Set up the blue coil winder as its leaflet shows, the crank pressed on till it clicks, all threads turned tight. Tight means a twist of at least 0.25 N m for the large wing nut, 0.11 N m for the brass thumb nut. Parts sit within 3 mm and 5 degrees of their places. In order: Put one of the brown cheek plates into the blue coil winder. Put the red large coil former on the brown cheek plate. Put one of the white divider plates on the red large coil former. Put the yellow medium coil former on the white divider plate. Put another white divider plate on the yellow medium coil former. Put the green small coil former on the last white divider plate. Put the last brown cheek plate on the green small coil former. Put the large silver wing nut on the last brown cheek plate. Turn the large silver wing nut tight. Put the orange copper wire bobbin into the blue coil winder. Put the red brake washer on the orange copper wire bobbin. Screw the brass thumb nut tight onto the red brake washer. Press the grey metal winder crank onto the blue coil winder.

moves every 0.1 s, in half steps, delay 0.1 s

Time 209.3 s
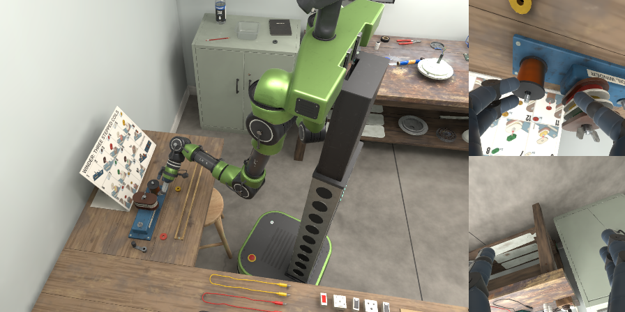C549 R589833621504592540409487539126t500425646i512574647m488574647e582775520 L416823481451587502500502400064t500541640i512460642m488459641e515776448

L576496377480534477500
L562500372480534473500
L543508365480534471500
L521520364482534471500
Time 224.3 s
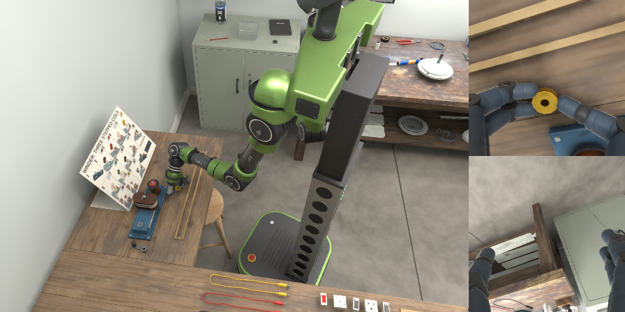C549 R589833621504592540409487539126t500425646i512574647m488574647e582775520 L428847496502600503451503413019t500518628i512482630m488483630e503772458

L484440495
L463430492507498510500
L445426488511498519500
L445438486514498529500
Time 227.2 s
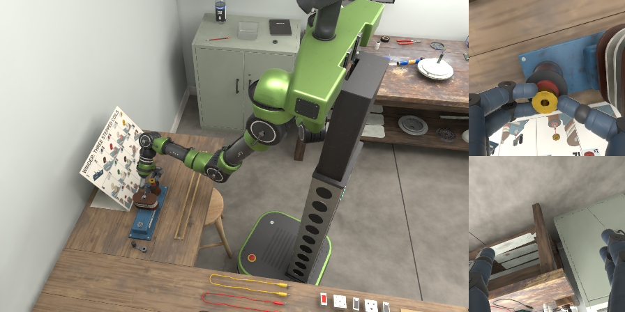C549 R589833621504592540409487539126t500425646i512574647m488574647e582775520 L402827491504600503451505413019t500518628i512482630m488483630e484764464

hold
Lt500495498i500506497
hold
L502500498
L502500498502504500500
L502500498502522500500
L502500498500544500500
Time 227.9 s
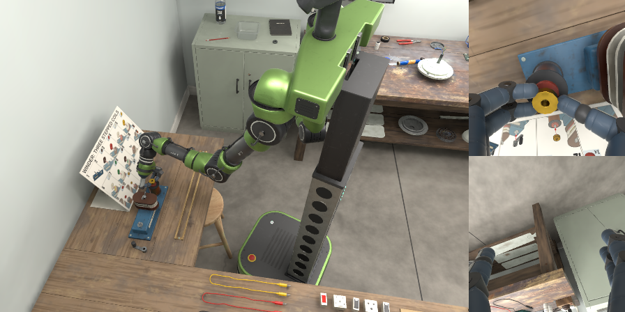C549 R589833621504592540409487539126t500425646i512574647m488574647e582775520 L402827491504600504446505416019t500519628i512482630m488483630e484764463

L502500498500562500500
L502500498500570500500t500494498
L502500500500574502500t500493498
L502500500500574502500
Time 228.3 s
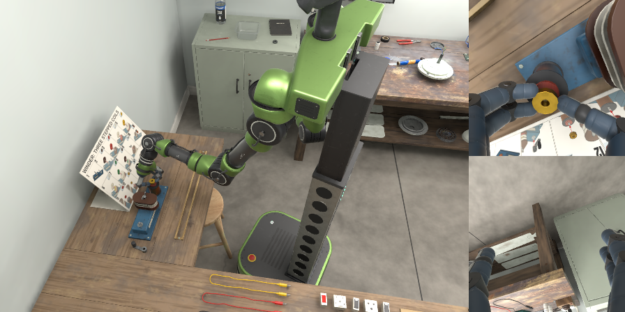C549 R589833621504592540409487539126t500425646i512574647m488574647e582775520 L402828492505600502420505441019t500519629i512482630m488483630e489767461

L502500500500576502500t500493497i500506497
L502500500500576500500
L502500500500576500500
L502500500500576500500
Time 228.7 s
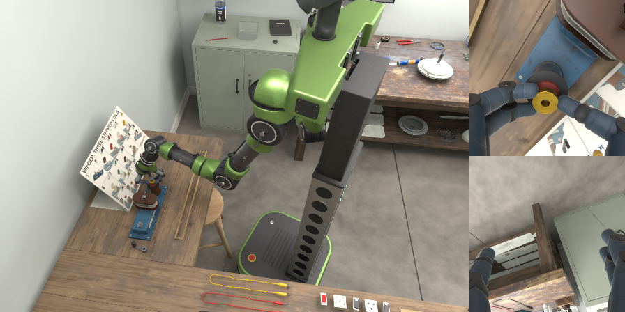C549 R589833621504592540409487539126t500425646i512574647m488574647e582775520 L402828492506600499404505473019t500519629i512482630m488483630e493769458

L502500500502576502500
L502500500502572502500
L502498500502552502500
hold
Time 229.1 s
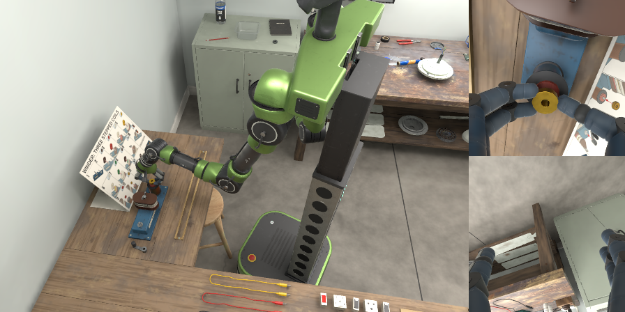C549 R589833621504592540409487539126t500425646i512574647m488574647e582775520 L402828492505600498401505510019t500519629i512482630m488483630e495771455

L502500498
hold
L502500498500502500500
Lt500495498i500505498
Lt500496499m500503499
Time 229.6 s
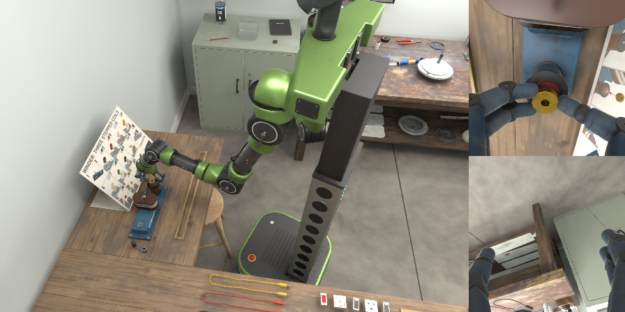C549 R589833621504592540409487539126t500425646i512574647m488574647e582775520 L402828492504600498401505516019t500519629i512482630m488483630e496771455

L504500500t500497499i500504499
L514498505502500502500t500499500i500501500m500501500
L525496512t500500499i500499500m500499500
L541496517504500502500t500501500i500498500m500498500
L553498519t500501499i500496500m500496500
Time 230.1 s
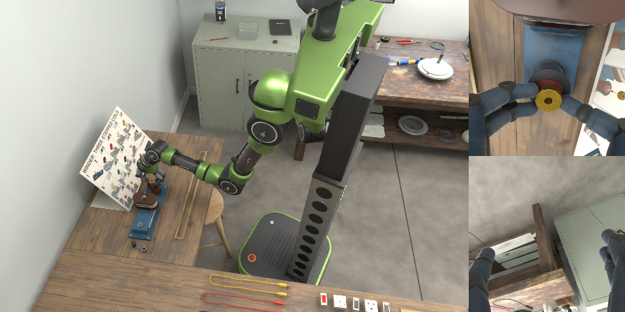C549 R589833621504591540409487539126t500425646i512574647m488574647e582775520 L404827494503600499401503516027t500525631i512481630m488482630e498772454

L565500506t500500499i500495500m500495500
L565500490t500503498i500492500m500491500
L554500464i500493500
L531500448t500502498
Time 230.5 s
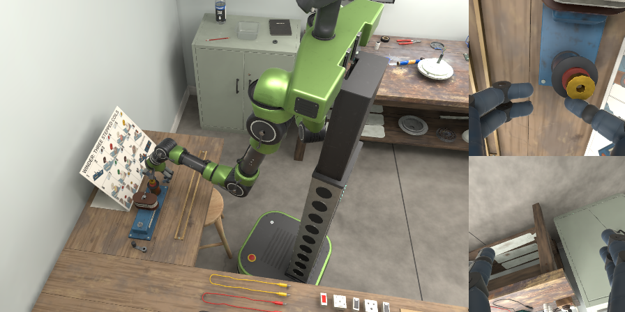C549 R589833622504592540409487539126t500425646i512574647m488574647e582775520 L413827495503600499402503517038t500529630i512475630m488475630e505774452

L500500442m500497500
L472502448
L454504469t500504501
L447504491t500505502
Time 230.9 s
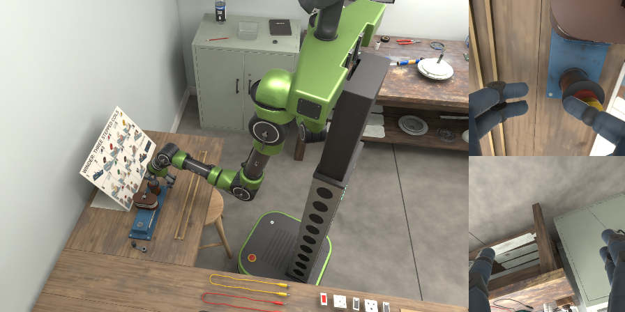C549 R589833621504591540409487539126t500425646i512574647m488574647e582775520 L411827485503600500401503516036t500525626i512472630m488472630e507774449

L453502517t500507503
L462500534t500508504
L483498545t500507503
L505500550t500503502
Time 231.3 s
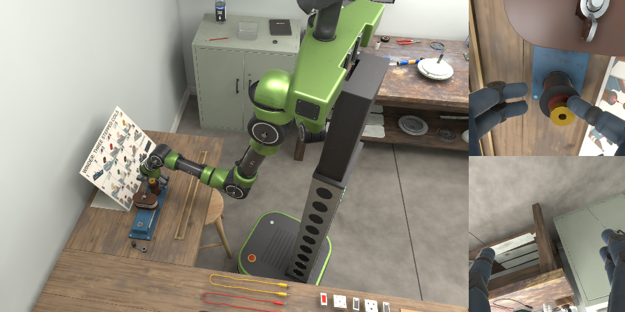C549 R589833621504591540409487539126t500425646i512574647m488574647e582775520 L405828489504600500401504515044t500533630i512472630m488472630e500773452

L525498540
L540498527t500498500
L549498507t500496499
L551500487t500494499
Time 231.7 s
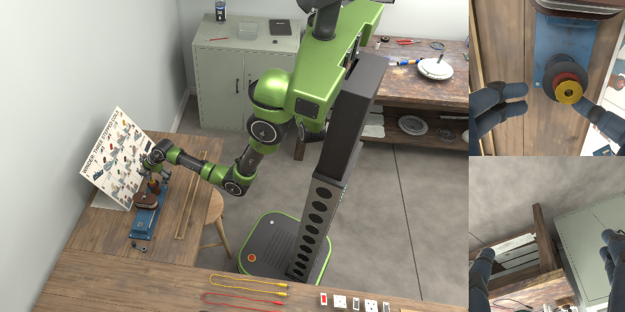C549 R589833621504592540409487539126t500425646i512574647m488574647e582775520 L410827495503600500401503516047t500536631i512472630m488472630e502773453

L540500463t500492498
L523500446t500491498
L494500438t500493498
L468502446t500498500
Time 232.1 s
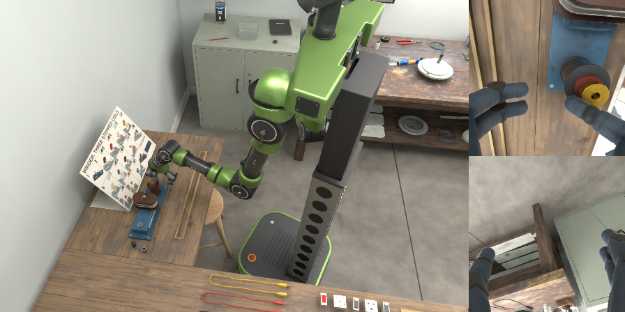C549 R590833622504592540409487539126t500425646i512574647m488574647e582775520 L415827490503600499402503517036t500525628i512472630m488472630e508775449

L452502471t500501501
L448502497t500503501
L455502521t500505502
L466500538t500508503
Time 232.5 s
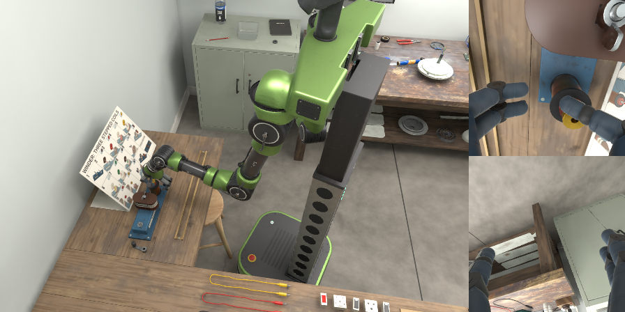C549 R589833621504591540409487539126t500425646i512574647m488574647e582775520 L408828486503600499401504516034t500523627i512472630m488472630e503773450

L487498549t500508503
L509498552t500506502
L531500540
L544498525t500498499
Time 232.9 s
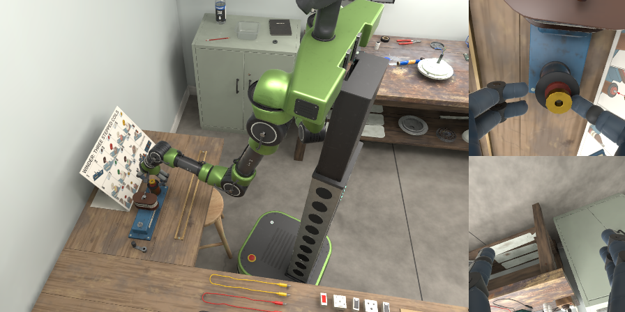C549 R589833621504592540409487539126t500425646i512574647m488574647e582775520 L407828494503600500401503516046t500535631i512472630m488472630e500772453

L550498503t500496499
L551500483t500494498
L535500460t500493498
L516500443t500493498
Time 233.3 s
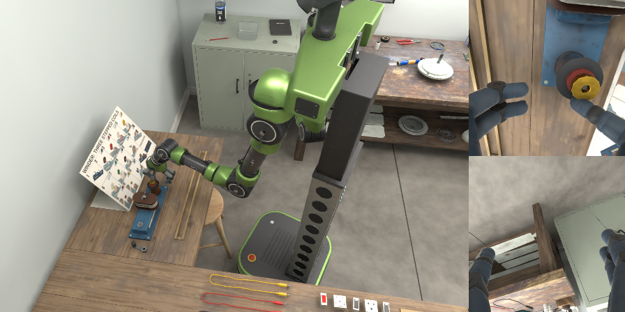C549 R589833621504592540409487539126t500425646i512574647m488574647e582775520 L414828494503600499402503517041t500530630i512472630m488472630e506774451

L486500445t500496499
L465502456
L453502481t500502501
L450502501t500504502
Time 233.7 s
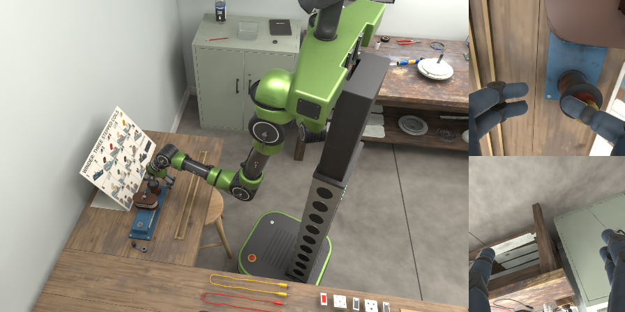C549 R589833621504591540409487539126t500425646i512574647m488574647e582775520 L410828486503600499401503516033t500522627i512472630m488472630e506774449

L455502523t500506503
L462500538t500509504
L476500540t500510503
Lt500506502
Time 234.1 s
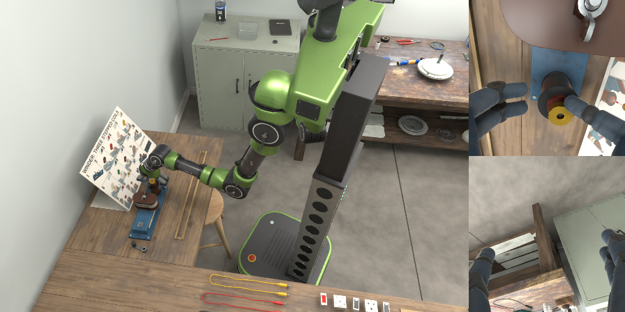C549 R589833621504591540409487539126t500425646i512574647m488574647e582775520 L405828489504600500401503515042t500531630i512472630m488472630e499772452

hold
Lt500498499
Lt500497499
Lt500496499
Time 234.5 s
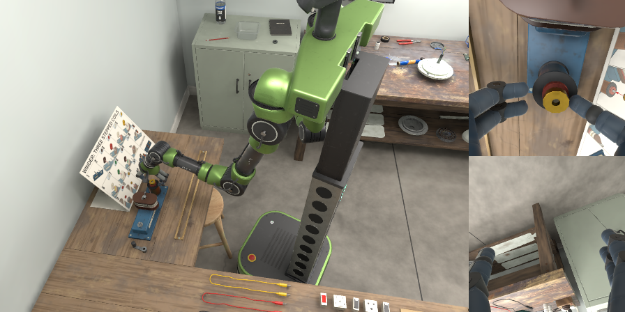C549 R589833621504592540409487539126t500425646i512574647m488574647e582775520 L405828491503600499401503516043t500532630i512472630m488472630e499772453

Lt500497499
Lt500497499
L504498500t500497499
L510498501
